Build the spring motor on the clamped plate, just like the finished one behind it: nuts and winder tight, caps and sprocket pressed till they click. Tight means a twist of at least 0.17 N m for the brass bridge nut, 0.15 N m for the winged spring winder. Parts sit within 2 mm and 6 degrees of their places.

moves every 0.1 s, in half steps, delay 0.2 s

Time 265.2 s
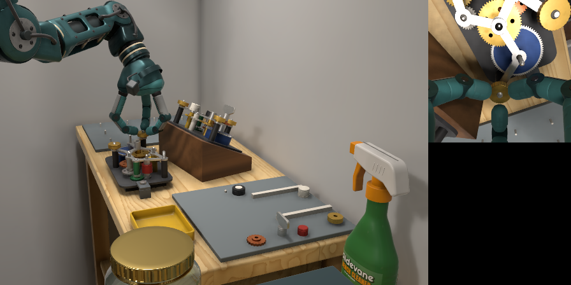C519 R467576495500600500410500544023t500481637i517510638m482510637e420519445

R502500501500496500500
hold
hold
R499502497t500503500i497498500m502499500
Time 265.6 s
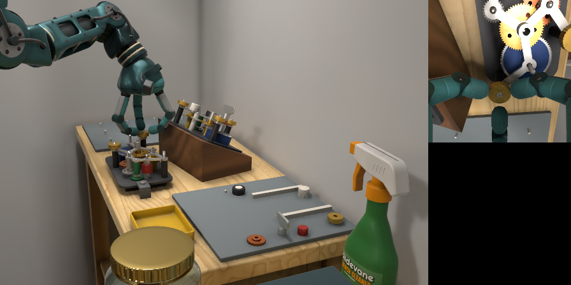C519 R467576495500600500402500521027t500479637i519511637m481511637e418520441

R499504497t500505500i495497500m504498500
Rt500505500
Rt500504500i495497500m504497500
Rt500499500i499499500m501500500
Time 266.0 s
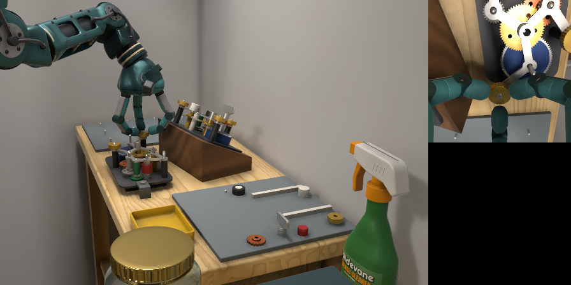C519 R467577495500600500402500521022t500481637i517510637m482510636e418520441

Rt500503497i495497496m505497497
hold
R500502500500504500500t500503498
R500502500500518500500i495497496
R500502500500534500500i494496496m505497496
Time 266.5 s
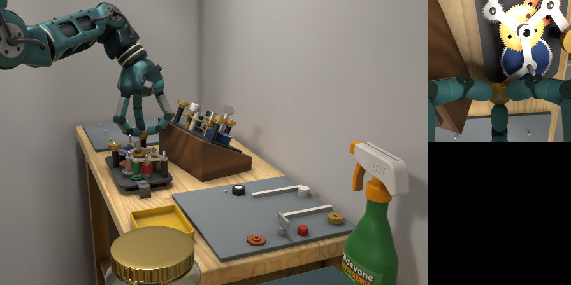C519 R467577495500600500402500521019t500482636i515509637m484509637e418520441

R500502500500544500500t500504497m506496496
R502502501500548500500t500505497i493496496m507496495
R502502501500548500500i492496495
R502502501500548500500t500506496m508495494
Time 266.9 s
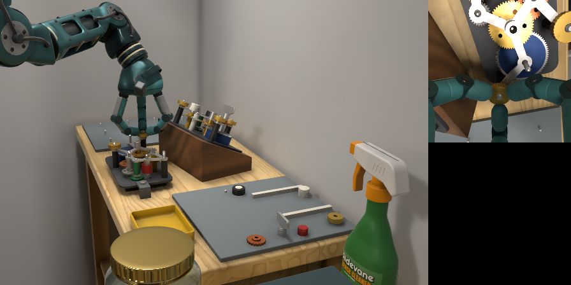C519 R467577495501600501408500540019t500482636i515509636m484509637e419520443

R502502501499548502500i491495494m509495494
R502502501499544502500t500507496i490494494m510494493
R502502501500530500500
Rt500508495i489493492m511493492
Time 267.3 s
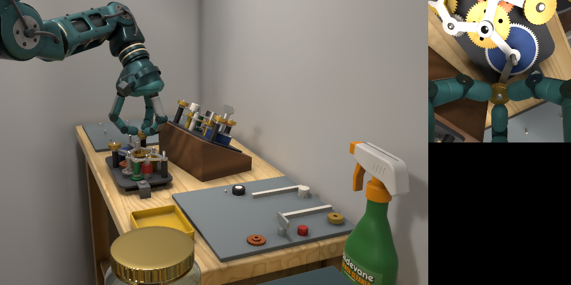C519 R467577495500600501426500567019t500482636i515509637m484509636e422518449

hold
Rt500509494i487493491m512493491
Rt500507496i490494494m510494494
Rt500502499i496498498m504498498
